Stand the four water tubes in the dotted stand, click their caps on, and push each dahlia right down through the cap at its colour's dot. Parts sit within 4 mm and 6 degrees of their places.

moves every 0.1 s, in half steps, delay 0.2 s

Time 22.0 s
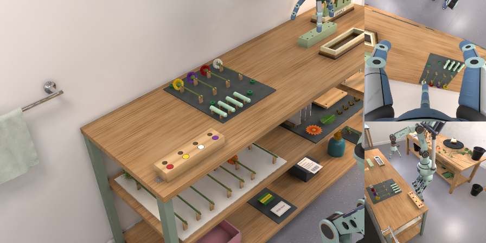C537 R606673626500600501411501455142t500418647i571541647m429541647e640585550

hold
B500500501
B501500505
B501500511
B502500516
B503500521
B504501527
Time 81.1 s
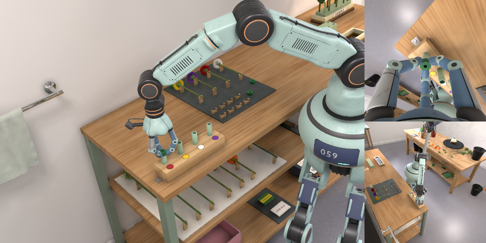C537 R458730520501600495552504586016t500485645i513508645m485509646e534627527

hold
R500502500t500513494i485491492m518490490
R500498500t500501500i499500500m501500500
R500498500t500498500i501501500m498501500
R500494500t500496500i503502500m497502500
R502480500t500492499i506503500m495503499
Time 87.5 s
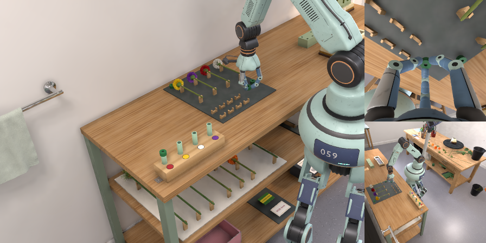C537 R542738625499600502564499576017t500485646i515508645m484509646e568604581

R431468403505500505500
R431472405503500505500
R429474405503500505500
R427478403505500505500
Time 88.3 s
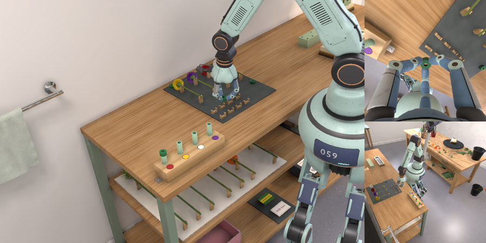C537 R513724584492599512565496576017t500485646i515508645m484509646e565595548

R427490403505500507500
R427494401505500505500
R427496401505500505500
R427498403503500505500
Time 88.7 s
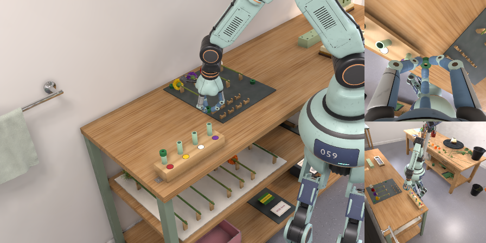C537 R497721562488598516565496575017t500485646i515509645m484509646e563597537

R429500405503498505500
R437506417503498505500
R449512431503500505500
R467518456
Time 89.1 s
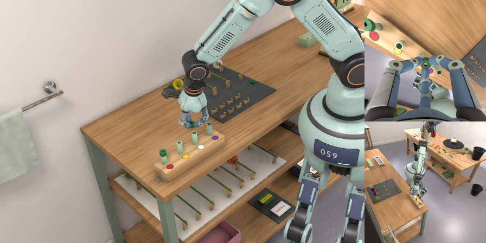C537 R483720543486597519566495575017t500485646i515509645m484509646e556602528

R484520477
R493512493
R498504498
hold
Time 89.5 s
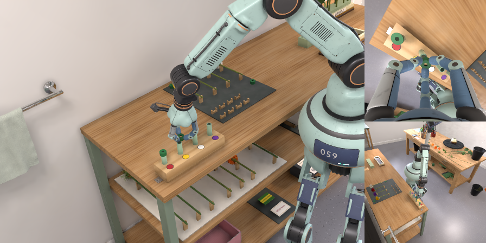C537 R474723530484596521566494575017t500485646i515509645m484509646e551608523

Rm516493492
hold
hold
R498508500494500499500
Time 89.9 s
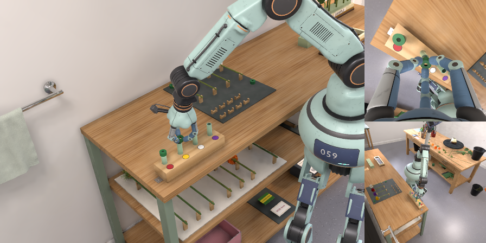C537 R474724529483596521565495575017t500485646i515509645m484509646e551608522

R496514499488498498500
R496512501490500498500
R498506502496500501500
R497504504
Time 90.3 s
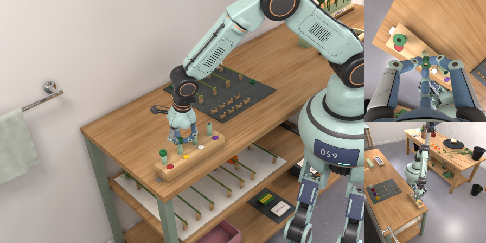C537 R473726529484597516565498576017t500485646i515509645m484509646e550609523

R495502507500500500500
R492500509495500495500
R493500507489500490500
R493502507482500485500
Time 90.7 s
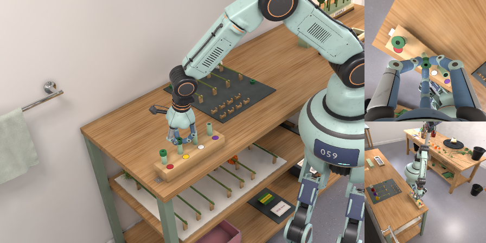C537 R472727530484598515565499576017t500485646i515509645m484509646e549609524

R495504505477500482500
R495504505476500484500
R496506501482500487500
R500508498
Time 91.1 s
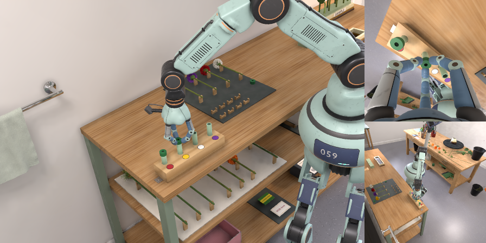C537 R471727531496600501565502576017t500485646i515509645m484509646e545613529

R502508498
R502510498498500500500
R500512498
R500510500500500500500
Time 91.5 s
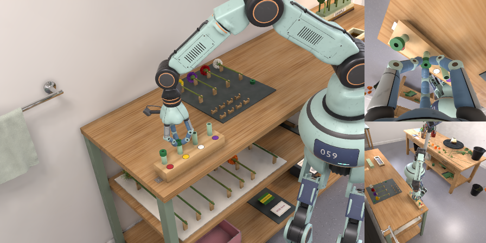C537 R472729531501600495565503576017t500485646i515509645m484509646e542616531

hold
hold
R500504502t499507497i490496496m512495494
R500498502t500502499i497499499m504498498
R500498500t500499500i501500500m499500500
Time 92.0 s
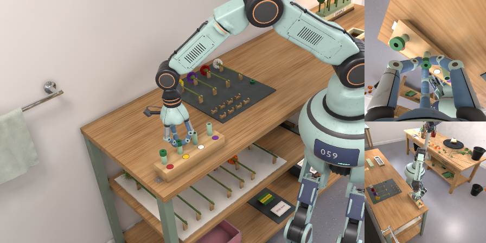C537 R472729531501600495565503576017t500486646i515509645m484509646e542616531

R500496500t500497500i503501500m497501500
R500484500t500495500i504502500m496502500
R500474500t500490500i507504500m493504500
R500470500i505503500m496503500
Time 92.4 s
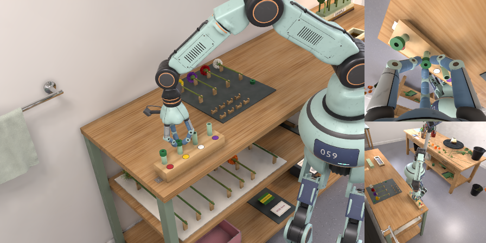C537 R472728531501600495565503576022t500483646i517510646m482510646e542616531

R500472500
R498482500i501501501
hold
R500500500t500500501
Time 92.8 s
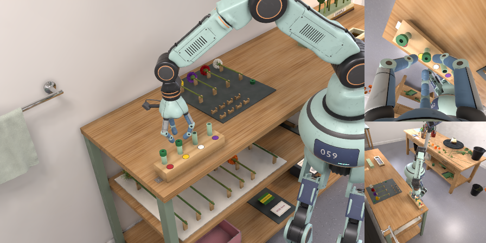C537 R472722531501600495565503576036t500474646i522513646m477513646e544613531

hold
R502498500t500503501i497498500m502498501
R500482502t500503499i495497498m504497499
R498466510t500502500i498498500m502498500
R497466542502496502500
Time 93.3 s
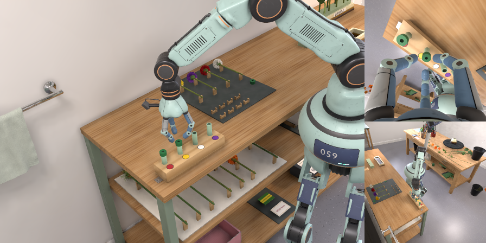C537 R472722531501600495565503576036t500474647i522513647m478513646e545613531

R497478577504492503500i501500501
R495496605506490503500
R492508620506488503500
R494516625508488503500
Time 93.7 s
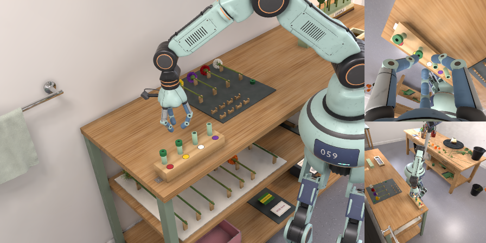C537 R471716539500600496563503578031t500476647i520511647m480511646e546610535

R496518625507488505500
R494518621507486505500
R494518623507486505500
R494520623508488503500
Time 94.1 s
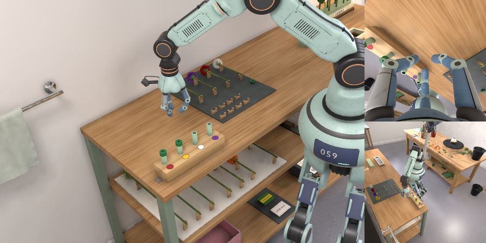C537 R469718566497600500556501583031t500476647i520512647m479511646e544613546

R494520625507488505500
R494518623507488505500
R494518623507488505500
R494518625507488505500
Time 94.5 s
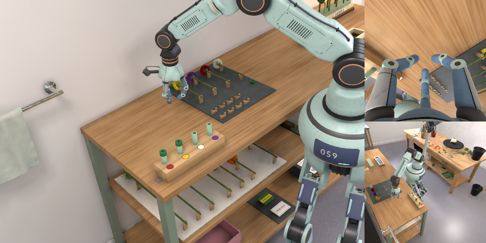C537 R467723593494600504547499588031t500476647i520512647m479511646e541619559

R494518623507488505500
R494518625507486505500
R492520622507486505500
R494522623507488505500
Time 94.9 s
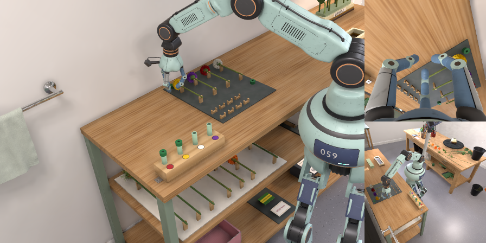C537 R465726620490599508539496592031t500476647i520512647m479511646e539629574

R493526618507488505500
R494534598505490505500
R495544576504492503500
R497544542504496503500
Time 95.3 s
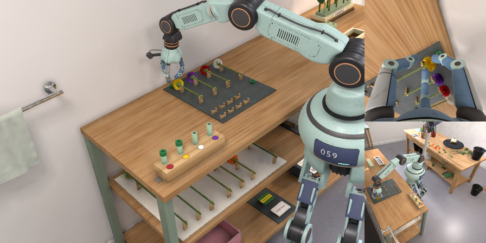C537 R464730643487599511531494595031t500476647i520512647m479511646e539646589

R498536514
R498518502
hold
hold
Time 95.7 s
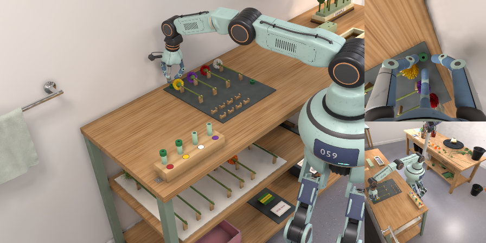C537 R463740657484598512527492596031t500476647i520512647m479511646e539661596

hold
R500500498
hold
hold
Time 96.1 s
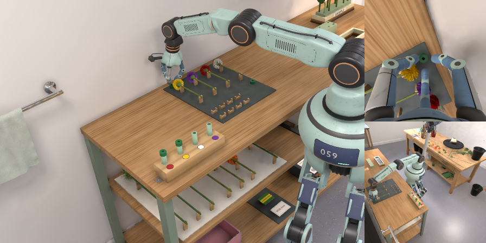C537 R463740657484598513527492596031t500476647i520512647m479511646e539662596

hold
R502514500
R504526499
R504530499
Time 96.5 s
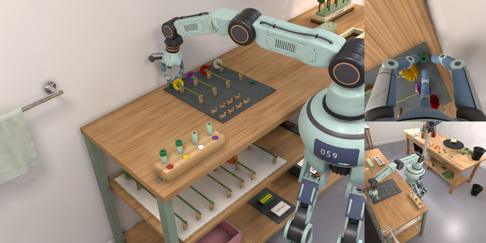C537 R463740657484598513527492596031t500476647i520512647m479511646e539661596

R502526500502502500500
R500522500
R500516500500500500500
R500508500
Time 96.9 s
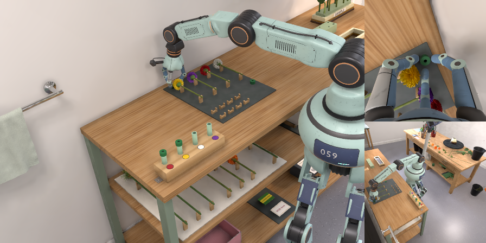C537 R463746657484598513527491596031t500476647i520512647m479511646e539663596

hold
hold
Rt500506500i495497500m504498501
hold
Rt500506500i495497500m504498500
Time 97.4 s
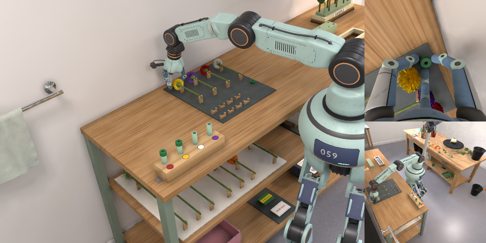C537 R464748657484598513527491596031t500476647i520512647m480511646e539664596

Rt500506500i495497500m505497500
Rt500501500i499500500m503498500
Rt500504498i495497497m505497498
R500492500i494497497m505497497
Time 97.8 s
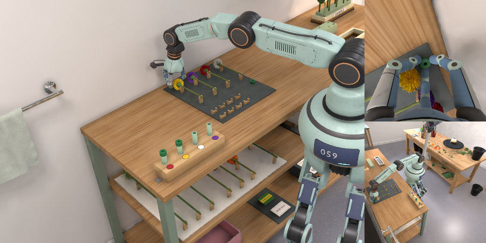C537 R464748657484598513527491596021t500482647i516509647m483510647e539664596

R498474500
R499446494i495497498
R503420484i496497498
R507412459
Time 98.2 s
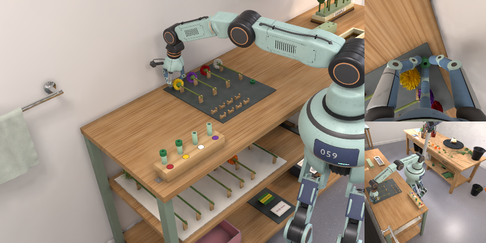C537 R463746657484598513527491596019t500483647i515509647m484509647e539662596

R511422423
R511440394
R514456381
R517480375
